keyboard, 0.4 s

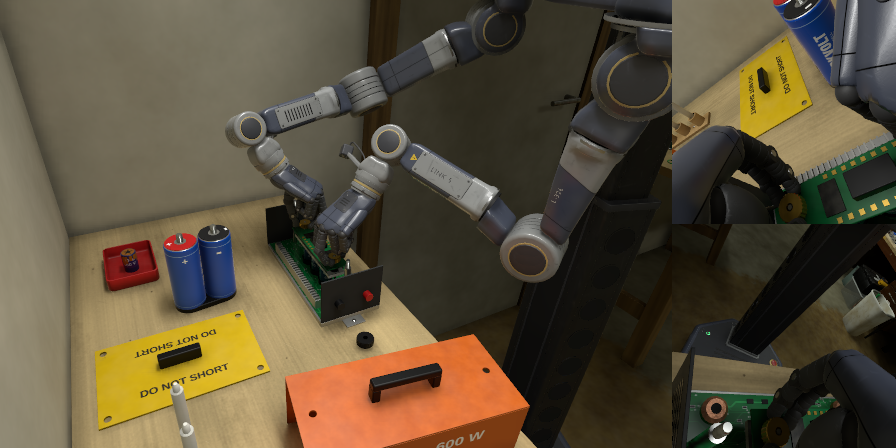R -55 513 865, 0 100 0, 100 0 -8, 17, tips 15 29 124, 24 61 125, 6 61 125, -10 43 56, -22 42 51. L 10 511 736, 0 100 0, 81 0 58, 17, tips 16 -30 124, 24 -62 125, 6 -61 125, -10 -43 56, -22 -41 51. Base. Camera 611, 1 51 86, 100 -3 0

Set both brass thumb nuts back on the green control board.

R> f1 e44 x15 L> a1 e44 x15
